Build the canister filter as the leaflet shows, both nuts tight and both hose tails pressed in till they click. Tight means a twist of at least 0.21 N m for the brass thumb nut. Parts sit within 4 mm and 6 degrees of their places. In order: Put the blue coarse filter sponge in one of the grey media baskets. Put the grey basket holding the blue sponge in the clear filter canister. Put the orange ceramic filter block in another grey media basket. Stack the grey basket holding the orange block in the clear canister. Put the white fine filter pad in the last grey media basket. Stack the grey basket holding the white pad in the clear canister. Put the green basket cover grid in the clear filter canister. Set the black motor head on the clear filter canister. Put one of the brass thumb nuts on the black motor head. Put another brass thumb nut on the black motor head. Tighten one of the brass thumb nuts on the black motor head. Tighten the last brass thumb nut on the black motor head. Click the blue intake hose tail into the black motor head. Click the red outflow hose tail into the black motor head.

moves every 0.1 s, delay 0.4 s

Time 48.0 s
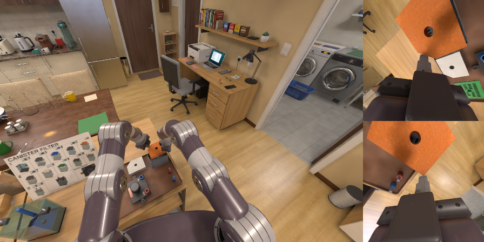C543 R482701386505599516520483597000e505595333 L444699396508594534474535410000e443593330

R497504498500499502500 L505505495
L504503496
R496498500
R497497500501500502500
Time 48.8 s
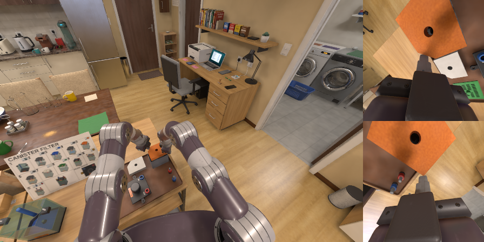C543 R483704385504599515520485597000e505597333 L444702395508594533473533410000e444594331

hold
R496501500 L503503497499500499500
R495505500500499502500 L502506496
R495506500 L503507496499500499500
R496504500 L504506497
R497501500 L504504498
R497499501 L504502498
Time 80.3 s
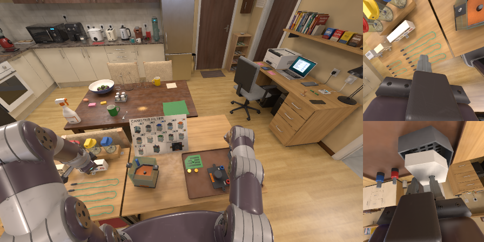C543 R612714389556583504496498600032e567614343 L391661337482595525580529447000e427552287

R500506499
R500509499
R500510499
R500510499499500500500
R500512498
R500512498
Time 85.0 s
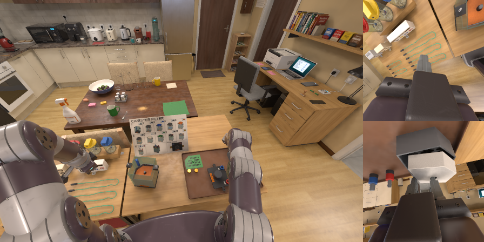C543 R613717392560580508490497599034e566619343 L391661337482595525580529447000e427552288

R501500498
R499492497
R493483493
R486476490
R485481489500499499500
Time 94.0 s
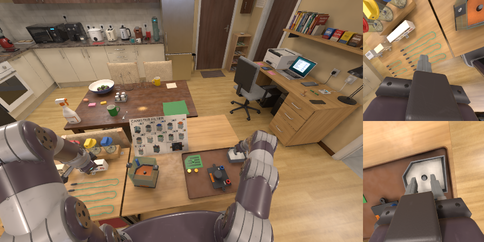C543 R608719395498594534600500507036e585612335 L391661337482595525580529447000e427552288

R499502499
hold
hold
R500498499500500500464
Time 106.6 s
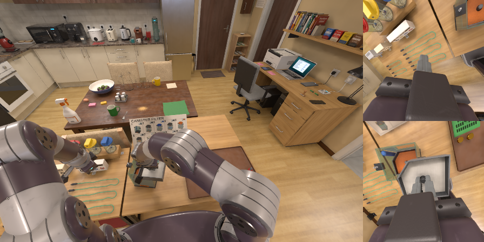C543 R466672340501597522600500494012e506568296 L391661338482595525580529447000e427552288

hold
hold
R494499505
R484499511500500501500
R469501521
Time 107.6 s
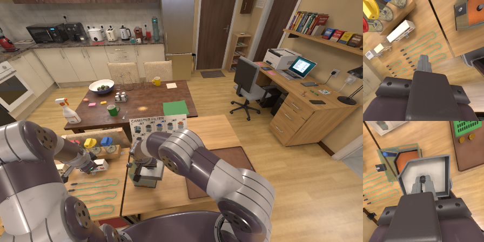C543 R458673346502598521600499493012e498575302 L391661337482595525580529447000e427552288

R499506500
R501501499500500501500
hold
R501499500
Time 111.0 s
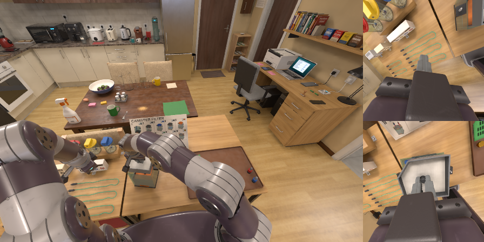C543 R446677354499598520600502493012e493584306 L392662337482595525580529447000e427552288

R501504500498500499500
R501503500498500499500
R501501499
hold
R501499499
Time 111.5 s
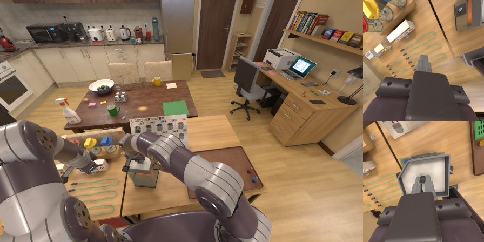C543 R446678354500598518600502493012e492585307 L392661337482595525580529447000e427552288

hold
hold
hold
hold
hold
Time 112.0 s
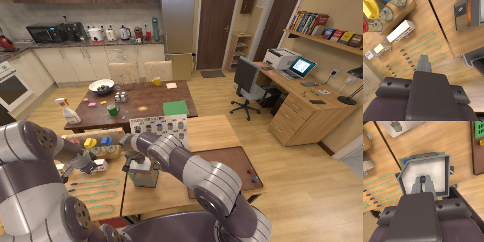C543 R445679354500599516600501493012e492586308 L392662337482595525580529447000e427552288

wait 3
R501500498
R501502498501501500500
R501504498
R501505498
R501505499
R501505499
R502504499
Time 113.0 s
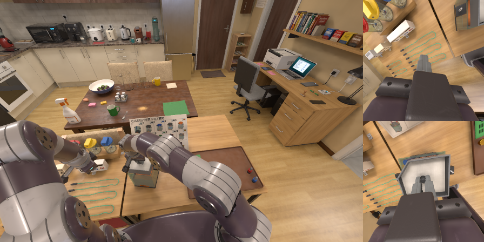C543 R445680354501599517600501492012e492586308 L392662337482595525580529447000e427552288

hold
hold
hold
R501493497
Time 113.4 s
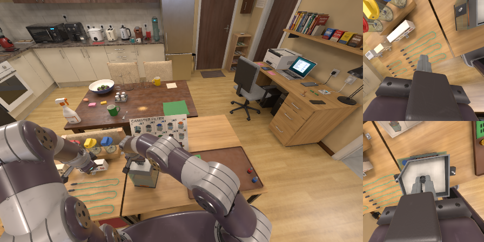C543 R445683354501598517600501492012e491588308 L392662337482595525580529447000e427552288

R502487498
R501484498
R501486499
R501491499
hold
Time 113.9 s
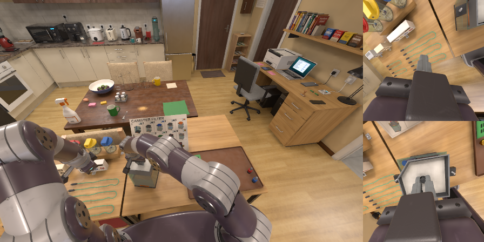C543 R445681354501599517600501492012e492586307 L392662337482595525580529447000e428552287

hold
hold
R505492497
R511485493
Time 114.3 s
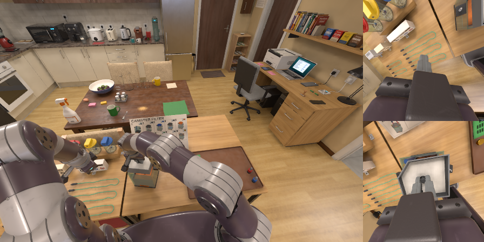C543 R445677354501599517600501492012e492584307 L392661337482595525580529447000e427552288

R526486482501500500500
R541491471502501499500
R545496468503501499500
R540499472
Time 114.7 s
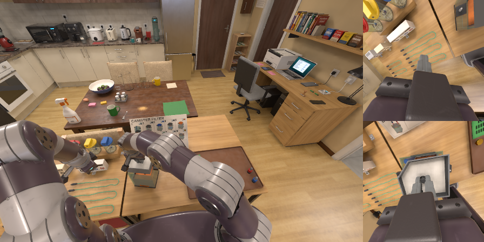C543 R447674353500598517600501492012e494581306 L392662337482595525580529447000e428552288

R528501481501500499500
R517501489
R508501494
R504499497
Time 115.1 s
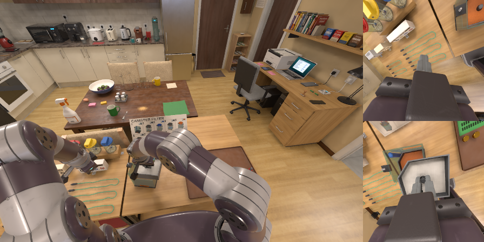C543 R461672343500598521600501492012e502571299 L392661337482595525580529447000e427552288

hold
hold
hold
hold
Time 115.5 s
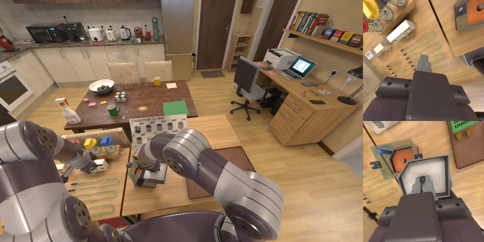C543 R467672338501598521600500492012e506567296 L391662337482595525580529447000e427552288

hold
hold
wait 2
R494499505
R484499512
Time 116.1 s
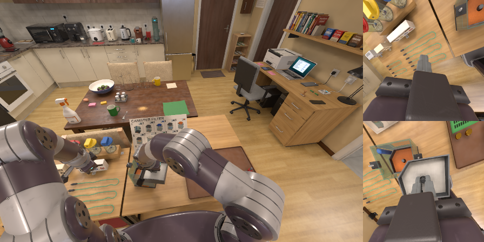C543 R467672338501598521600500492012e506567296 L392662337482595525580529447000e427552288

R469500522501500499500
R458502529
R458507530502500500500
R465511525
R479512514
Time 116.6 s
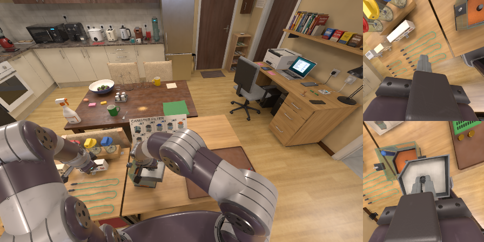C543 R462672342502598521600500492012e504569298 L391661337482595525580529447000e427552288

R492511505
R499506500501500501500
hold
hold
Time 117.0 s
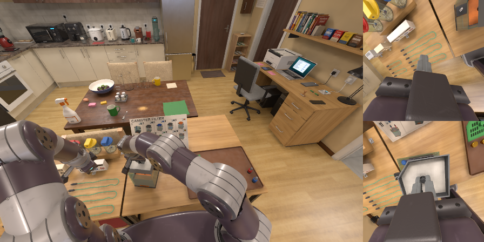C543 R446677354503597522600499491012e492584305 L392662337482595525580529447000e428552287

hold
hold
hold
hold
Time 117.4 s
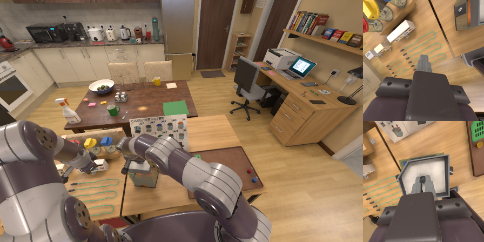C543 R445679354503597523600499491012e491586306 L392662337482595525580529447000e427552288

hold
R501501499
R501503499
R501505499
R501505499
R501506499
R501506499
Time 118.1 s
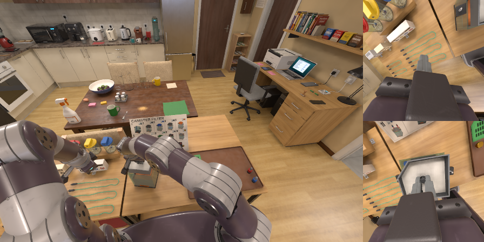C543 R445680354503597523600499491012e491586306 L392661337482595525580529447000e427552288

hold
R502500499
hold
hold
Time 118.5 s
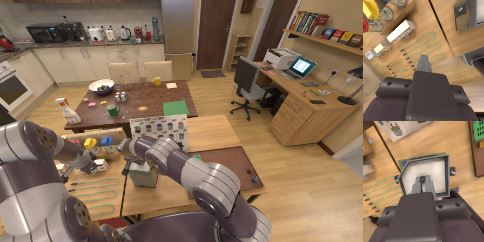C543 R445683354503597523600499491012e490588306 L392661337482595525580529447000e427552288

R501508499
R501518499
R501530499
R501534500501501501500
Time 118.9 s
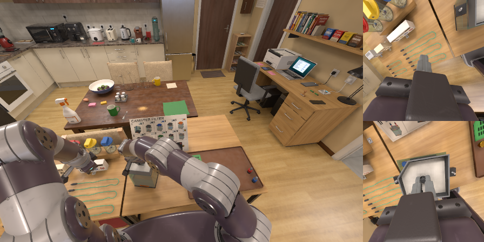C543 R445683354502597523600500491012e490588306 L392661337482595525580529447000e427552288

R501528499
R501516499
R501507499
R501503499
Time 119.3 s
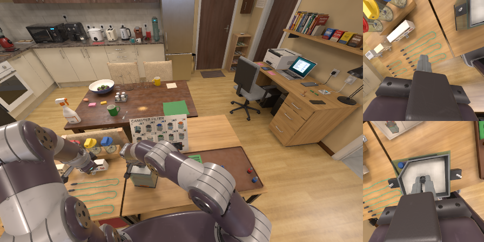C543 R445693354503597523600499491012e489593307 L392661337482595525580529447000e427552288

R501501499
hold
hold
R501499499500500500517
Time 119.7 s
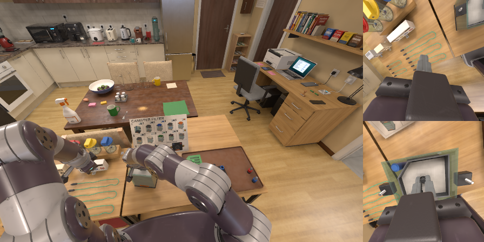C543 R445700354502597524600500490012e488600308 L392661337482595525580529447000e427552288

hold
hold
hold
hold
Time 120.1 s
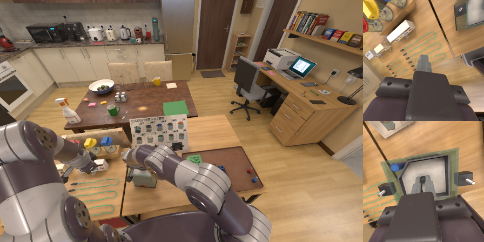C543 R445700354502597524600500490030e488600308 L392662337482595525580529447000e427552288

hold
R501491499
R502481500500500501500
R504465501500500505500
R510454503500501509503
R525456509500504512500
R542468516500508513500
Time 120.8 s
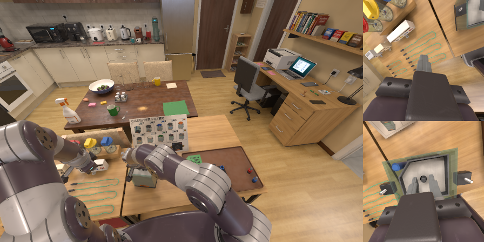C543 R445696354502597524600500491029e488597308 L392662337482595525580529447000e428552288

R553488522501510512500
R558505524502510511503
R559515524503505504500
R560517523504499497500
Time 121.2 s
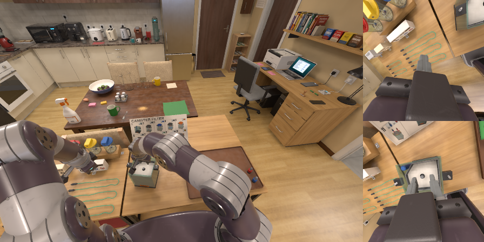C543 R455680358487596525597517485032e501579308 L392661337482595525580529447000e428552288

R561518523504496494500
R562518523504495493500
R562518523503495493500
R562519523503495492503
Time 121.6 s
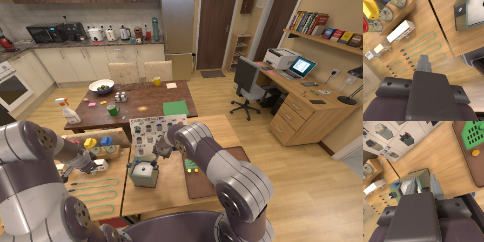C543 R479685368482594529595524479035e514577313 L391661337482595525580529447000e427552288

R560524523503495492500
R556530521502494492500
R546540517502491492500
R535547513502489493500
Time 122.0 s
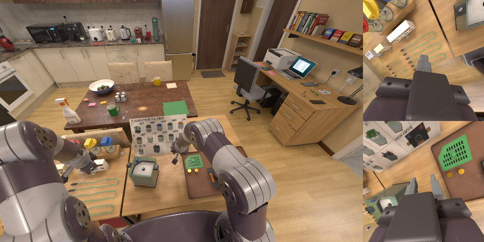C543 R504693377489594532598516487039e524581321 L391661337482595525580529447000e427552288

R521545508502488494500
R510538504501489495500
R504527501501492496500
R501517500501495498500
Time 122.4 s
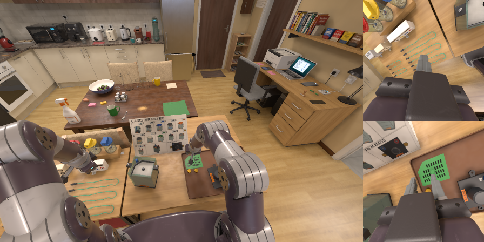C543 R523709384495594533600506500038e532594331 L391661337482595525580529447000e427552288

R500507500501497499500
hold
hold
hold
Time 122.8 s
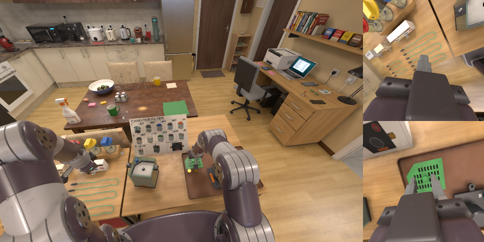C543 R526722385495594534599501512038e534606332 L391661337482595525580529447000e427552287

hold
R500499499
R499499499
hold
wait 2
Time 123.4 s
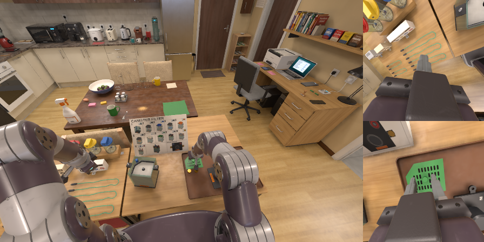C543 R526722385495594534599500513038e534607332 L391661337482595525580529447000e427552287

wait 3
R502504497
R503510496
R503516496
R503518498
R502514498
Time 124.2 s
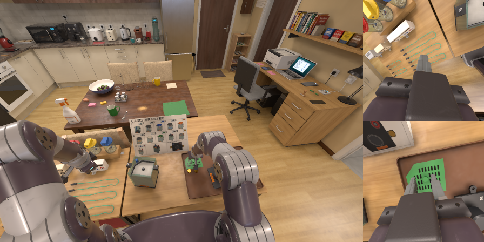C543 R525722385495594534599500513038e533607332 L391661337482595525580529447000e427552287

R501508499
R500504498
R500502499
hold
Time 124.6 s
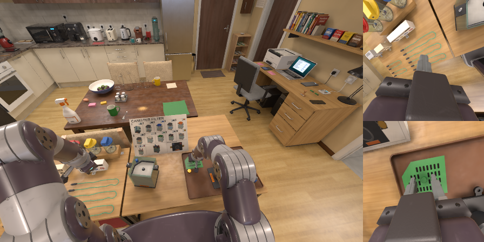C543 R526730384495594534599500513038e534613332 L391661337482595525580529447000e427552287

hold
R501499499500500500461
hold
hold
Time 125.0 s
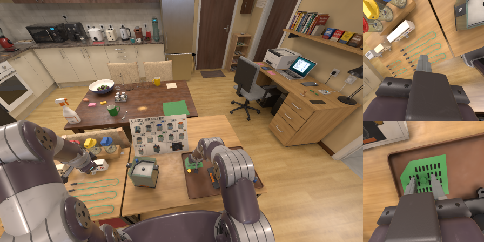C543 R526732384495594534599500513038e534616331 L391661337482595525580529447000e427552288

hold
hold
hold
R500490499
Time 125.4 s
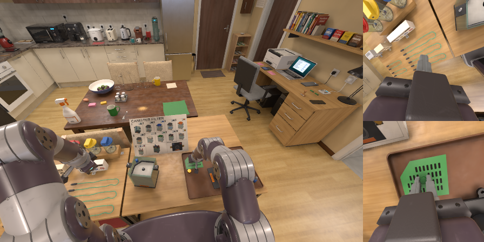C543 R526732384496594534599500513016e534616331 L391661337482595525580529447000e427552287

R499479499
R497461498500502500500
R494447496500503500500
R484439493500504500500
R472441488500504500500
R460448484499504500500
R452457480499504500500
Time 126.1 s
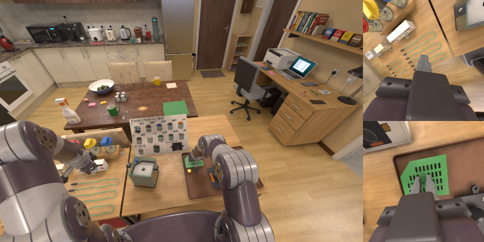C543 R526720384496594534599500511016e533603327 L391662337482595525580529447000e427552287

R446463478499504500500
R443467478499505500500
R441468478499505501500
R442469477500504501500
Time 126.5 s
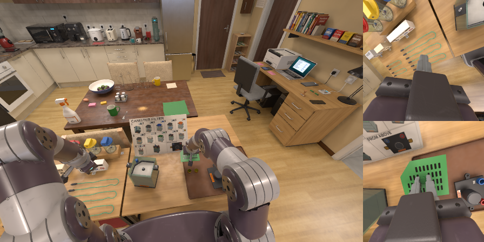C543 R513697379498594535600500505016e526587316 L391661337482595525580529447000e427552288

R442469477500504501500
R442470477500504501500
R442474476499504501500
R443482477499504501500
